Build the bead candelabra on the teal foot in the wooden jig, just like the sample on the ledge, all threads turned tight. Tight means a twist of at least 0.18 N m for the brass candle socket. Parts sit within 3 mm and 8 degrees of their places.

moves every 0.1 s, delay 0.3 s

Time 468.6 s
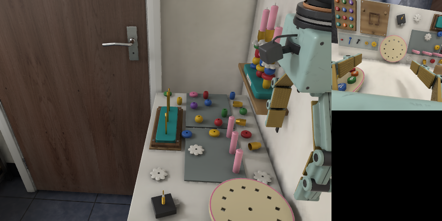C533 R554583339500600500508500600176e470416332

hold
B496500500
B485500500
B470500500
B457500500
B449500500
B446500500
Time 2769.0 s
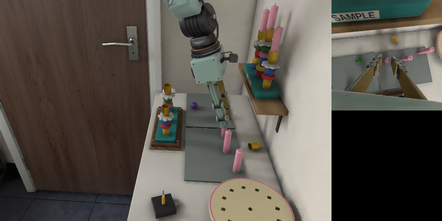C533 R550628436532594489467500406036e453464401

hold
hold
hold
R500500500500500500493
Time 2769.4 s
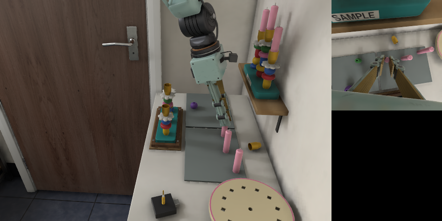C533 R550628436532594489467500406019e453464401

R500500500500500500504
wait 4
R500491500
R500484500
R499490500
R500504500
R501512500
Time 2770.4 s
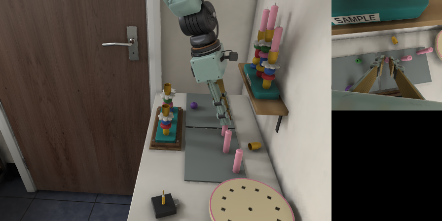C533 R550624436532594489467500406018e452462401

R500510500
R500506500
hold
hold
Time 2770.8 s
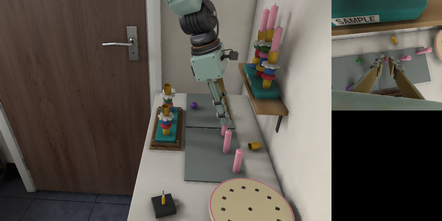C533 R550627436532594489467500406018e453464401

hold
R500501500500500500511
hold
hold
hold
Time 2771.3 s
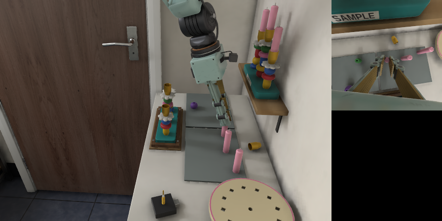C533 R550628436532594489467500406018e453464401

hold
hold
hold
hold
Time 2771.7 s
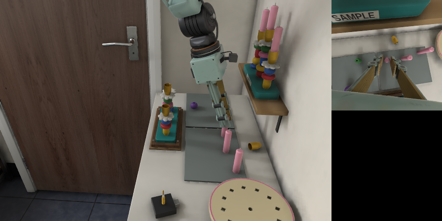C533 R550628436532594489467500406030e453464401

hold
R500483500
R500468500500500500506
R499466500
R500481500
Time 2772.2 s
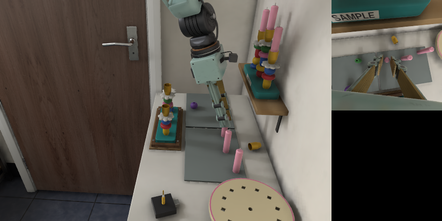C533 R550626436532594489467500406030e452462401

R500493500
hold
hold
hold
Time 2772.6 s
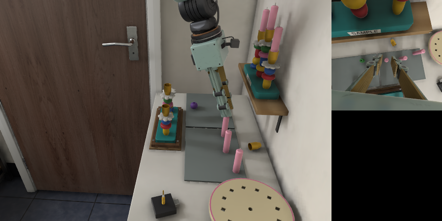C533 R549616436532594489467500406036e449456399

hold
hold
R501516500
R501530500
R501533500
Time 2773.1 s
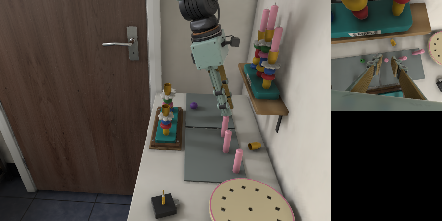C533 R549616436532594489467500406036e449456399

R499522500
R500510500
hold
hold
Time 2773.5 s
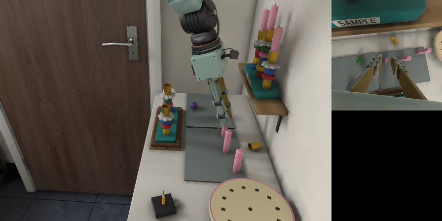C533 R550627436532594488467500406036e453463401

R499499500500500500478
hold
hold
hold
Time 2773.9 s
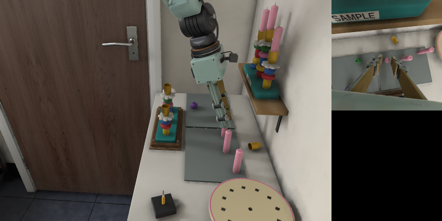C533 R550628436532594489467500406033e453464401

hold
hold
R500500500500500500493
R500500500500500500504
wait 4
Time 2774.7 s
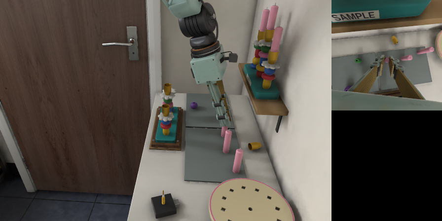C533 R550628436532594489467500406018e453464401

R500491500
R500484500
R499490500
R500504500
R501512500
R500510500
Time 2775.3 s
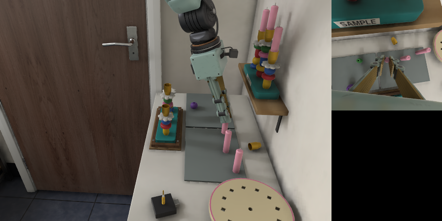C533 R549624436532594489467500406018e451461400

R500506500
hold
hold
R500500500
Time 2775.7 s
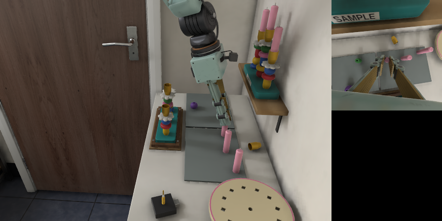C533 R550628436532594488467500406018e453464401

R500501500500500500511
hold
R500500500
hold
hold
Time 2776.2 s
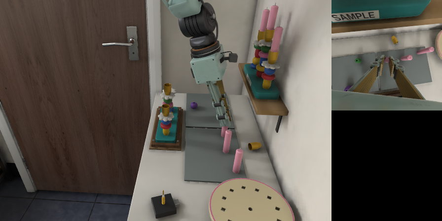C533 R550628436532594489467500406024e453464401

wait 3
R500483500
R500468500500500500506
R499466500
R500480500
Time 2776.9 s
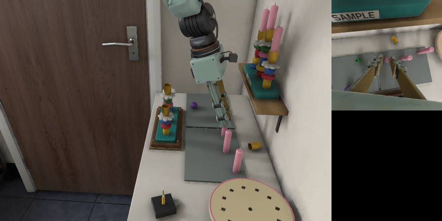C533 R550626436532594488467500406030e452462401

R500493500
hold
hold
hold
